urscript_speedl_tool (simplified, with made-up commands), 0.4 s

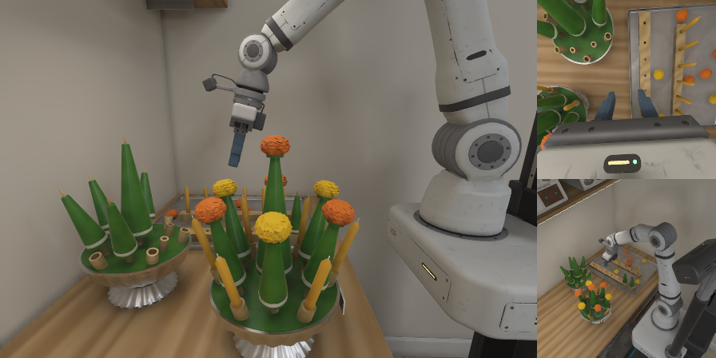R -76 118 606, -24 97 -2, -3 1 100, 40. Base. Camera 1156, 0 26 96, 100 0 0

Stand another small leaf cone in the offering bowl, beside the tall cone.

speedl(in_tool([-0.179, 0.117, 0.034, -0.02, -0.27, 0.05]), a=5)
rq_move(162)
set_base([0.000, 0.000, 0.000])
